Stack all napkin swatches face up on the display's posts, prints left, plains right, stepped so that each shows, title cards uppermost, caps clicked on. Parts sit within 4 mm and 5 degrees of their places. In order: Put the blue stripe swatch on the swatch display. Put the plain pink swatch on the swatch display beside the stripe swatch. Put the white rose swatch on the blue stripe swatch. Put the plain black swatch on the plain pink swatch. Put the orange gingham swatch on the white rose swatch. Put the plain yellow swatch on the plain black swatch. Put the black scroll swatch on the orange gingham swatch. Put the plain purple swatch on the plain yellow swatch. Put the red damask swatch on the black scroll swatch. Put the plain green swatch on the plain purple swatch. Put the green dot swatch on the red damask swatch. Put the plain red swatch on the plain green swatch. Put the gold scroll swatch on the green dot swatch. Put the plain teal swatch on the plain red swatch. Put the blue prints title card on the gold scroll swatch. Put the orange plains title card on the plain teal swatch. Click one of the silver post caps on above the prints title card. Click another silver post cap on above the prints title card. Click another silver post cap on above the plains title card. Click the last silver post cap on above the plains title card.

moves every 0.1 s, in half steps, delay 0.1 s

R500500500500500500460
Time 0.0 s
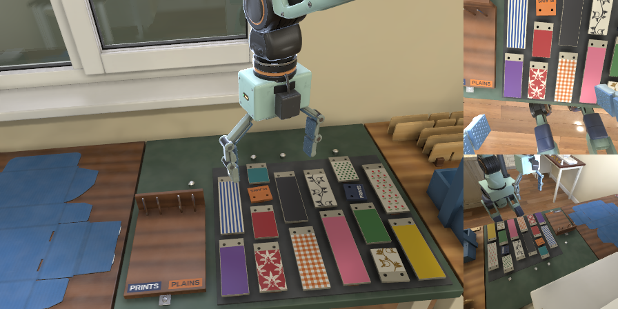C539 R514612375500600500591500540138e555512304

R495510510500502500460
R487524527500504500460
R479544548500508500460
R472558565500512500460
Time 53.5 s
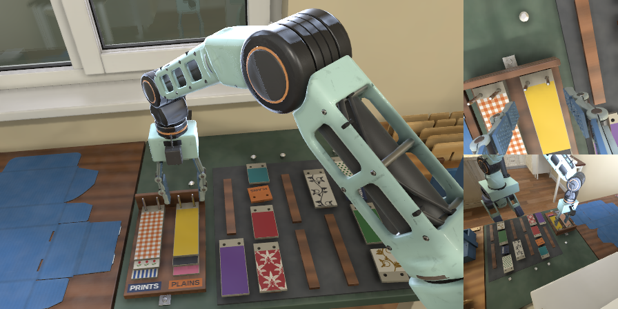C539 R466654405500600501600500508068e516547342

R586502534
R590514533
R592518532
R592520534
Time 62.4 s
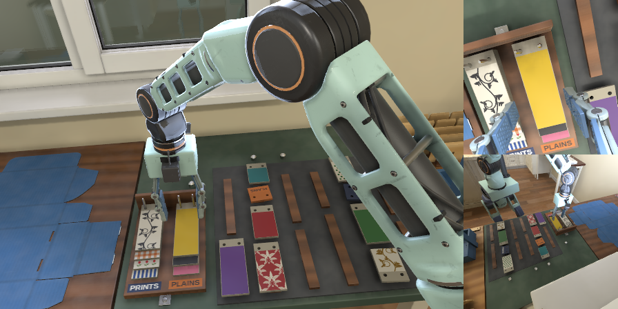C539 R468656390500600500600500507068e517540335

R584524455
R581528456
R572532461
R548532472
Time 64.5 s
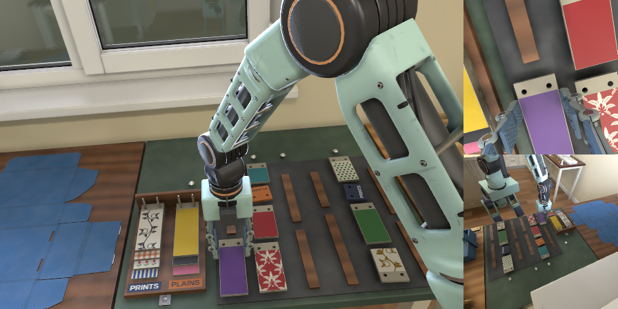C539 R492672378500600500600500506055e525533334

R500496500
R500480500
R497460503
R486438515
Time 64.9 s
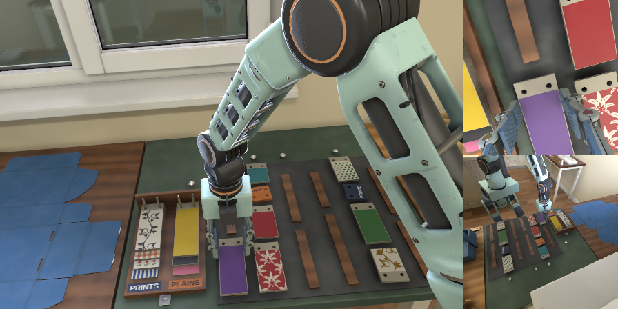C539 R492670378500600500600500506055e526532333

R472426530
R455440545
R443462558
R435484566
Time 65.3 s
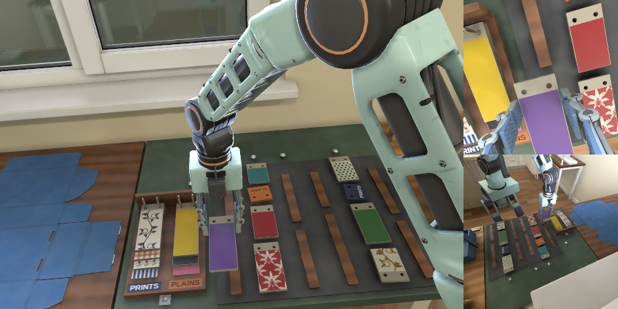C539 R486656384500600500600500507055e527530330

R432496569
R435502566
R441506558503498501500
R457510543
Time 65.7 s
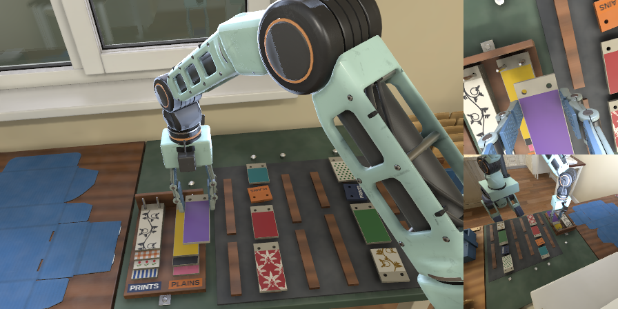C539 R472654398501600499600499507055e519541339

R473512527
R489508512
R497502503501500502500
hold
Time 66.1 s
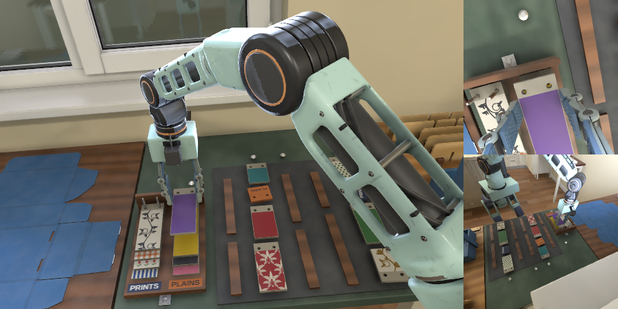C539 R465656405501600500600499508055e515549343

hold
R500502500
R500504500
R500506500
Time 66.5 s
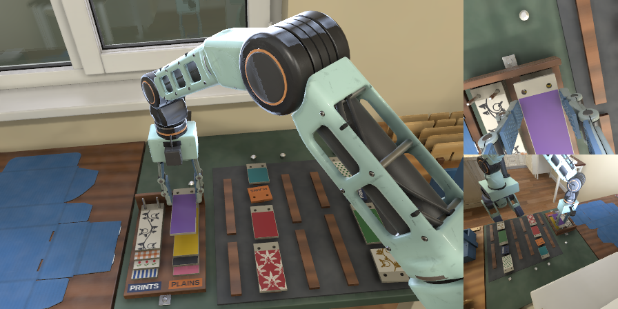C539 R465657405500600500600500508055e515549343

R502508499
R502510499
R500510500
hold
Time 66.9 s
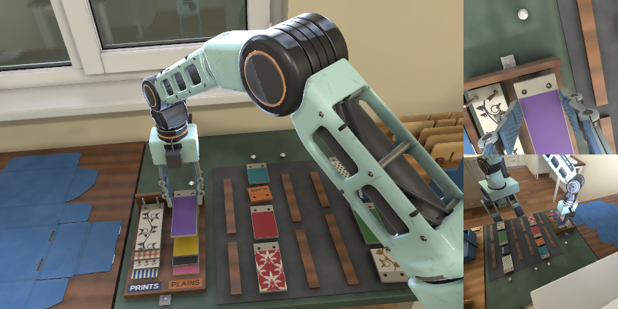C539 R465659405500600500600500508055e515549343

hold
hold
hold
R500510500
R500524500
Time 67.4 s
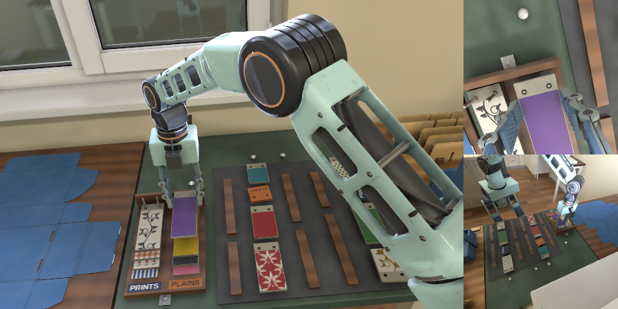C539 R465659405500600500600500508055e514550344

R500532500
R500532500
R500524500
R500514500500500500513
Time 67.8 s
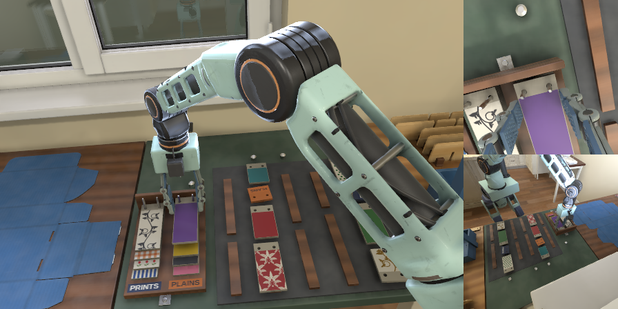C539 R465665405501600500600500508055e513552345

hold
R500502500
hold
R500498500
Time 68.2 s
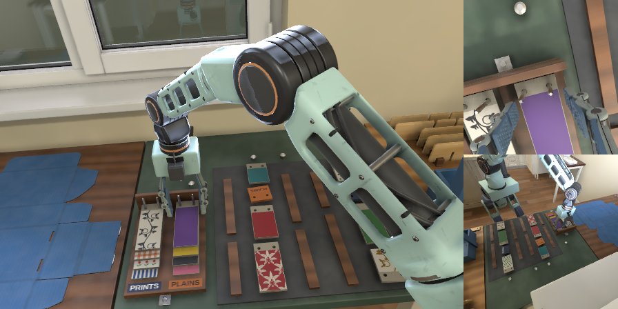C539 R465667405500600500600500508068e513553345

R500478500
R502454499
R504428499
R511418495
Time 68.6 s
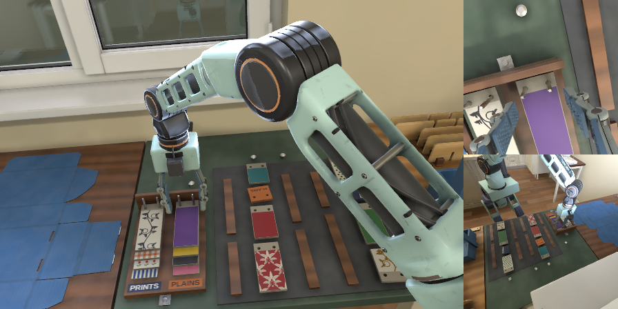C539 R465662405500600500600500508068e514551344

R537452476
R566494456
R578520448
R580526448500502500500
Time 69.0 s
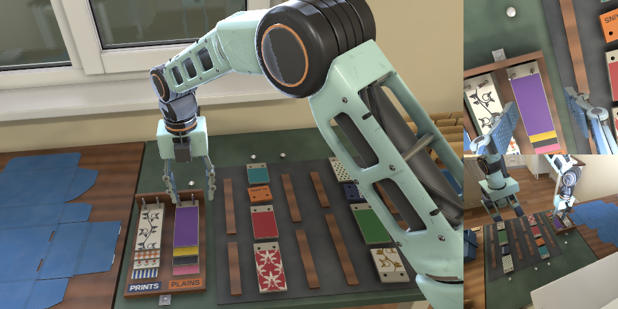C539 R473652400500600500600500508068e520540338

R580528448
R580526448
R580526448
R580528446
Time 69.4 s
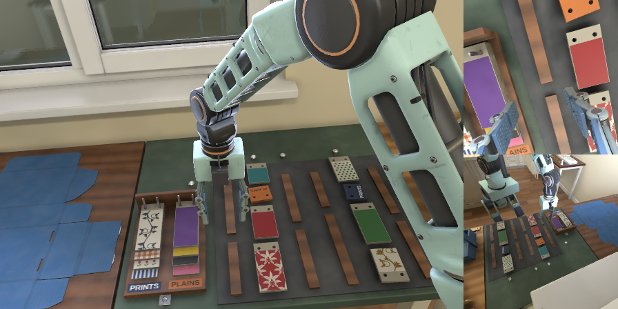C539 R491658388500600501600500507068e529530332

R576528449
R570526455
R553524467
R531522480
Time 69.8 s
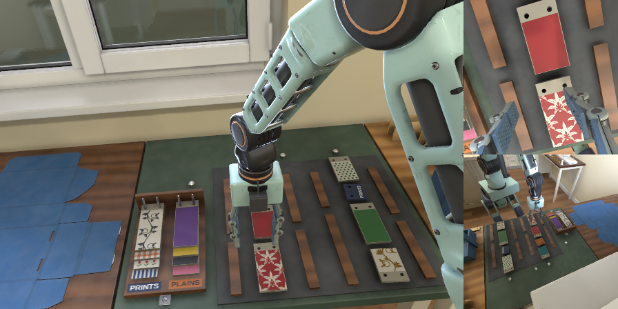C539 R508664377499600500600500507068e536525329

R513514490
hold
hold
hold
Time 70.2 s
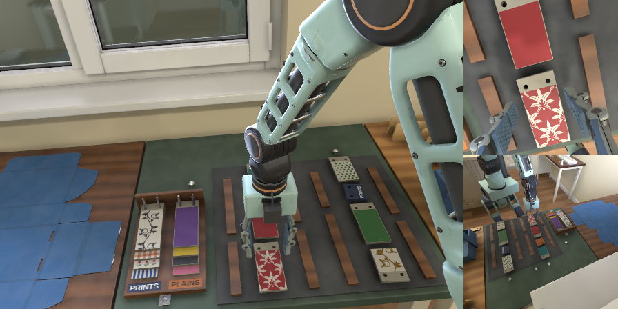C539 R512667374500600500600500507068e537525329

R501516502
R501530502
R499528503
R500514500
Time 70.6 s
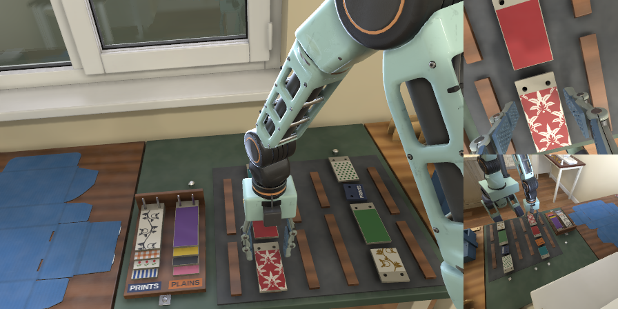C539 R512670374500600500600500507068e536527331

R500504500
hold
R500500500500500500478
R500500500
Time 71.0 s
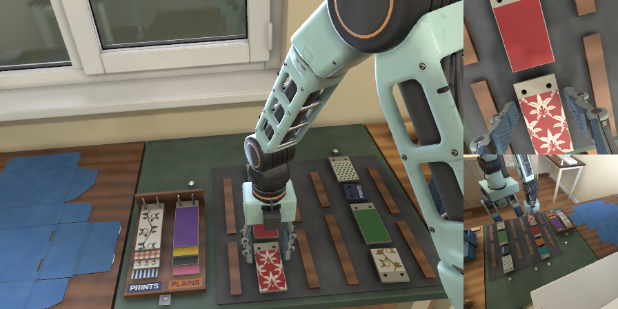C539 R512672374500600500600500506068e535528333

hold
hold
hold
hold
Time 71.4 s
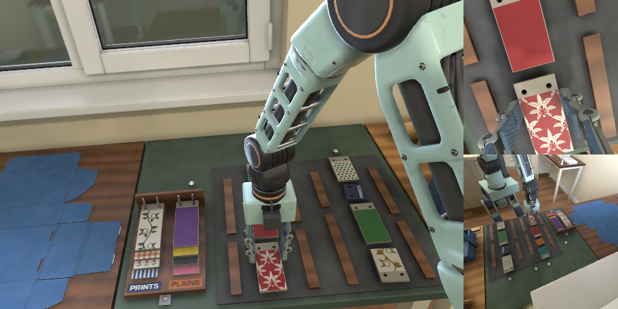C539 R512672374500600500600500506055e535528333

R500496500
R498478501
R492456502
R478436509
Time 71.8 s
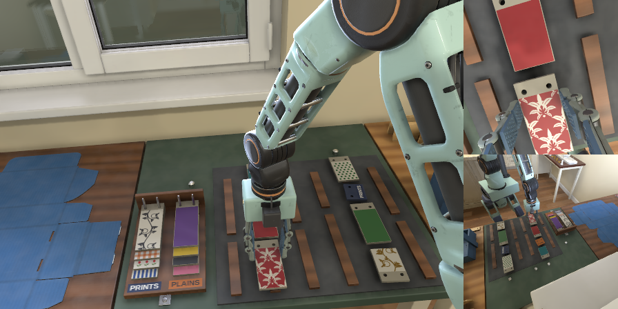C539 R512669374500600500600500506055e536527331

R460426519
R439440525
R420466533
R409486539
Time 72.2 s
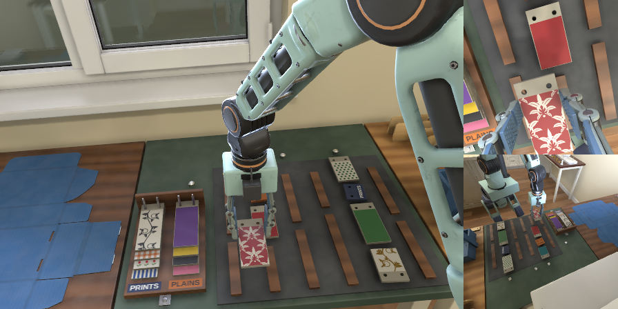C539 R501655379500600500600500506055e536523325

R407496539
R409500539
R409502539
R407502539
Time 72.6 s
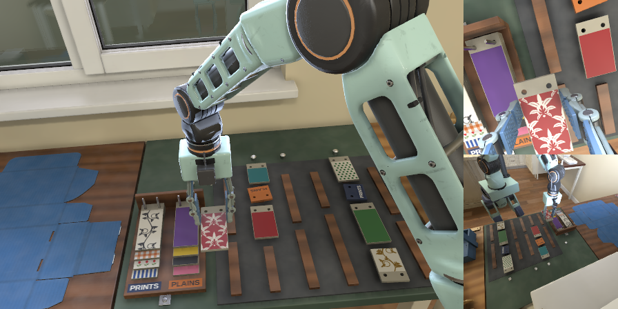C539 R481654388501600499600499506055e526531331

R407502537
R407500539
R409500539
R413502537
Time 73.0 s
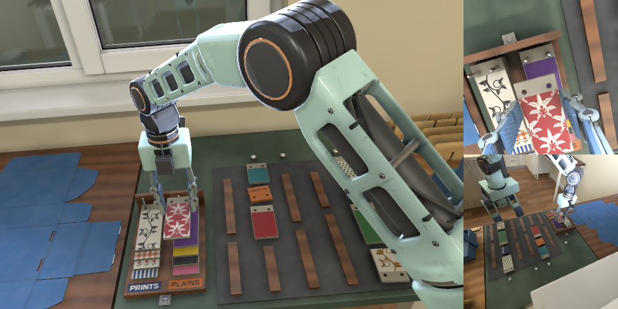C539 R460654396501600499600499507055e515544338

R419506536
R439510527
R461512516
R482506510
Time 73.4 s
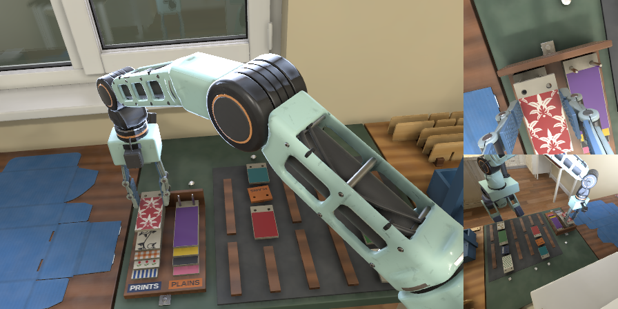C539 R445656403501600500600499507055e505560343

R495500504501498502500
hold
hold
hold
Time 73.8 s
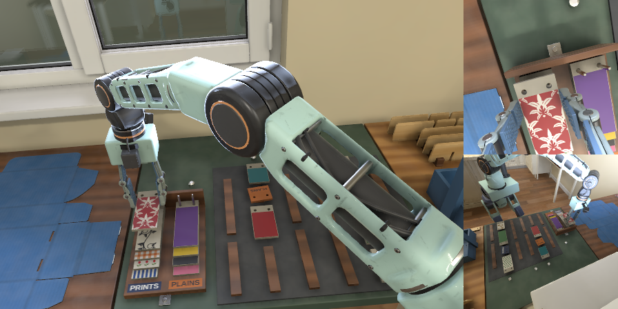C539 R443656403500600500600500508055e504563344

R500502500
R500504500
R500508500
R500510500
R500510500
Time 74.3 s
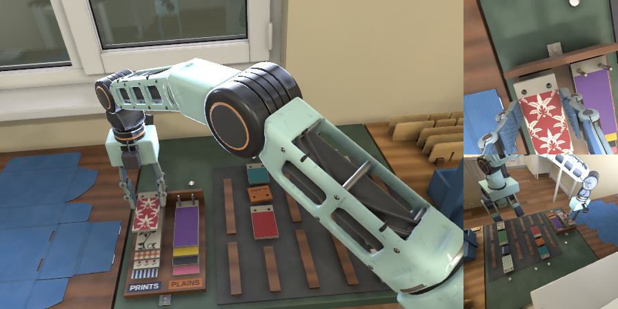C539 R444658403500600500600500508055e504563344

R500506500
hold
hold
R500520500
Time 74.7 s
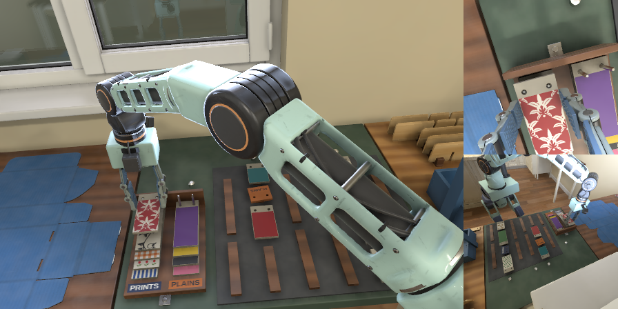C539 R443659403500600500600500508055e504564344

R500538500
R500536500
R500518500500500500513
R500506500
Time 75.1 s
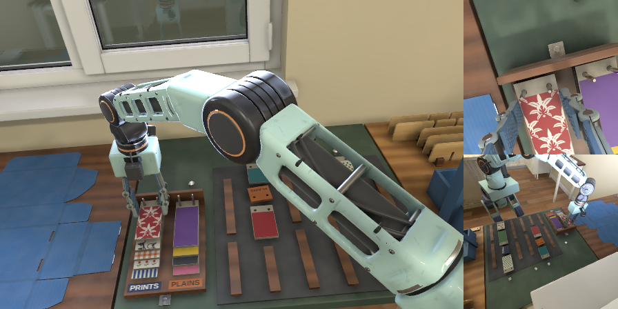C539 R444665403500600500600500508055e503567345

hold
R500500500
R500496500
R500476500
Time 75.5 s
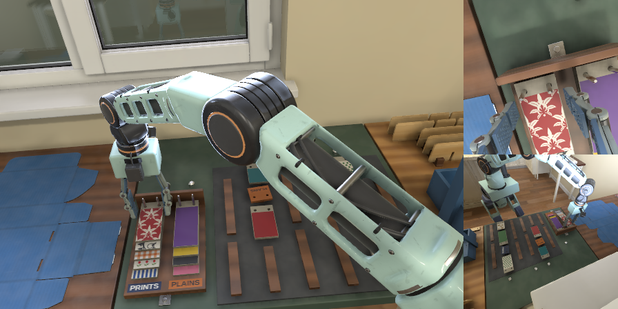C539 R444665403500600500600500508068e503567345

R502450499
R511424501
R525416501
R556442499
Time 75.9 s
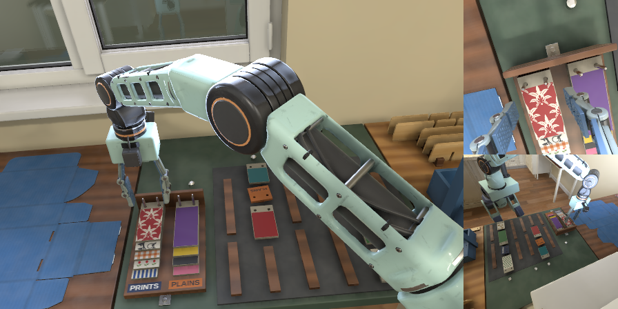C539 R445653404500600500600500508068e505562344

R585478497
R600502498500500500500
R602510500
R600514498
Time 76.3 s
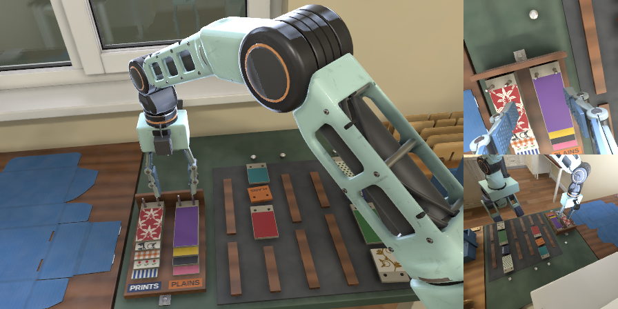C539 R464649403500600500600500507068e515546341

R600516498
R601516500
R601514500
R602514500
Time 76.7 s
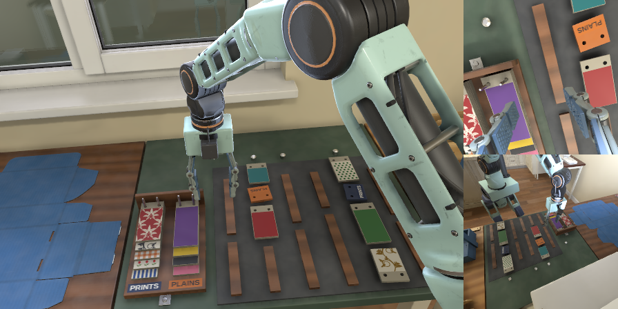C539 R486652403500600500600500507068e526537339

R601516500
R601516500499502498500
R602514500
R602514500
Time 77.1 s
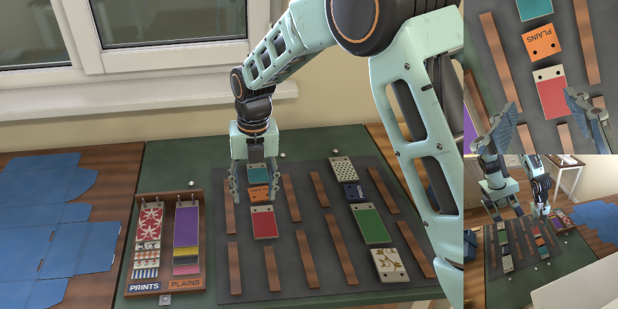C539 R509655403500600500600500507068e536531339

R601516500
R601516500
R601514500
R602514500
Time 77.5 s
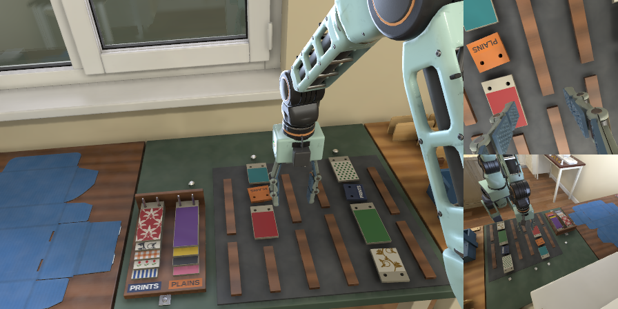C539 R531659402500600500600500507068e545529340

R602516500
R601516500
R601516500
R598516499
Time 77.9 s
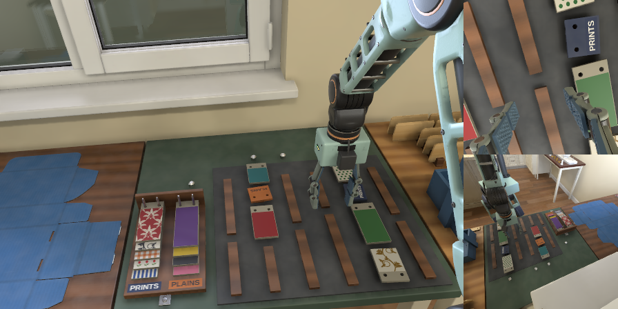C539 R554662402500600500600500506068e555528341

R594516498
R569518499
R544518501
R521512502
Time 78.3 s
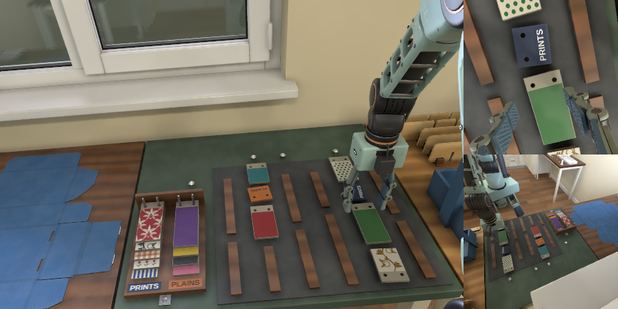C539 R571666402500600499600500507068e564529344

hold
hold
hold
R499516498
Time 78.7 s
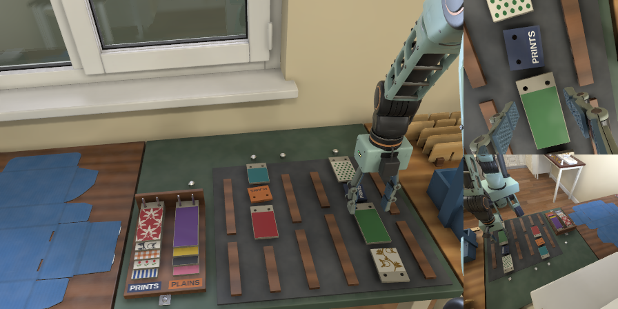C539 R573667402500600500600500506068e565530345

R497530497
R497528497
R497514499
hold
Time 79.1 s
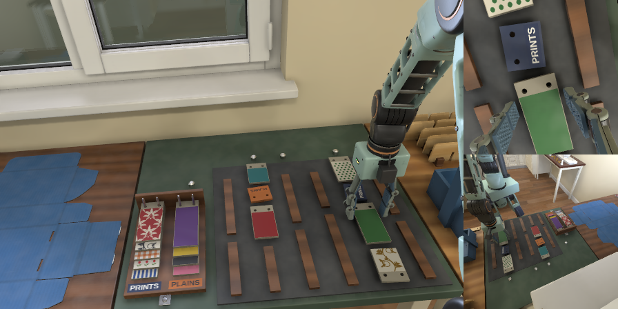C539 R573672401500600499600500506068e565532347

hold
R500500500502500499478
hold
hold
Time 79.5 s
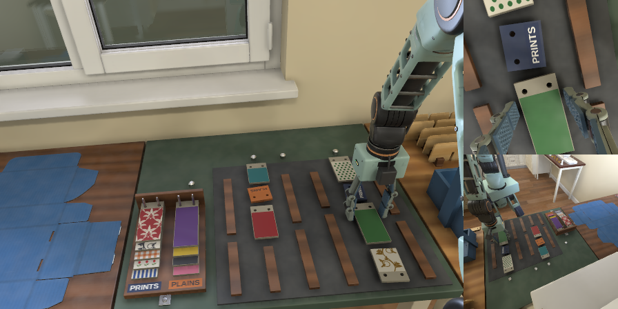C539 R573672401501600500600499507063e565532348

hold
hold
hold
R500496500
R498474501
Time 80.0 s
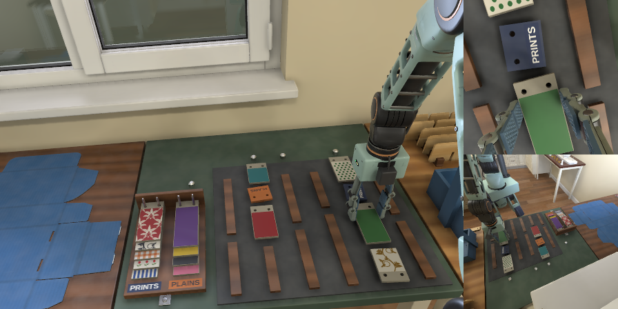C539 R573672401501600500600499507055e565532348

R490450501
R465434501
R437432501498500501500
R413452502
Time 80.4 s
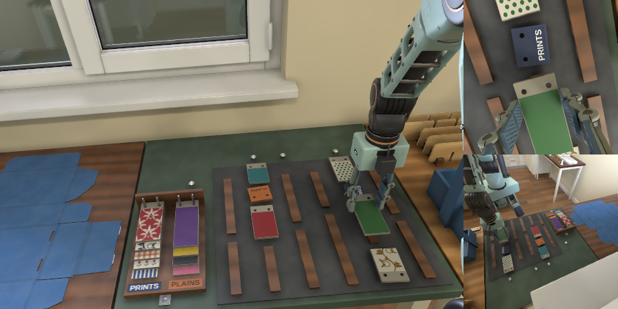C539 R569663401500600501600500506055e563528342

R401478504
R394492504
R392496502
R392498502
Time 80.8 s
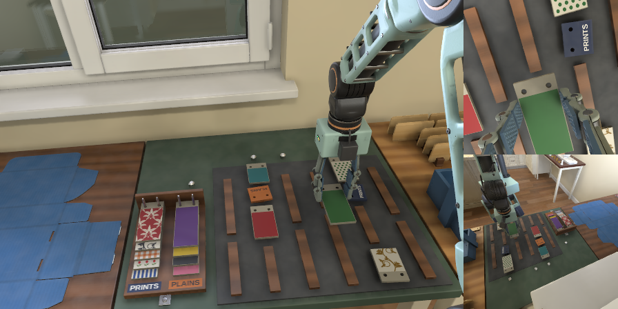C539 R548656402501600500600499506055e554526338

R392500502
R392500502
R392498502
R394498502
